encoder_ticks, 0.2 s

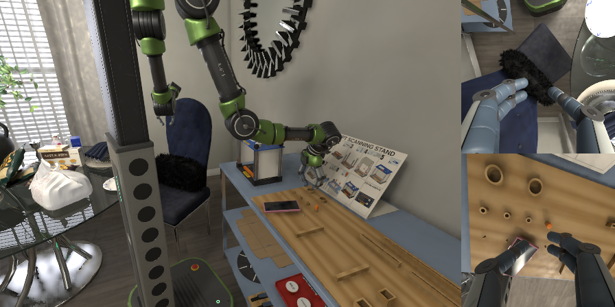R joints 23 14 72 30 -101 65, 506 -354 124, 0 -11 -99, 7 -99 11, 28, tips 0 -23 146, 12 23 147, -12 22 147. L joints 59 12 95 -42 -109 -94, 248 638 254, 0 0 -100, -93 37 0, 32, tips 0 25 145, 12 -25 146, -12 -25 147. Torso joints 831. Base. Camera -256 -867 582, 53 77 -34, 82 -57 -2
2306,2206,2866,2393,900,2793,28,0,-23,146,12,23,147,-12,22,147,2723,2185,3129,1570,812,975,32,0,25,145,12,-25,146,-12,-25,147,831,0,0,2048

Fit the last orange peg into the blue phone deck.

2354,2243,2737,2387,978,2738,28,0,-23,146,12,22,147,-12,21,147,2723,2185,3128,1570,813,976,33,0,25,145,12,-25,146,-12,-25,147,831,0,0,2048
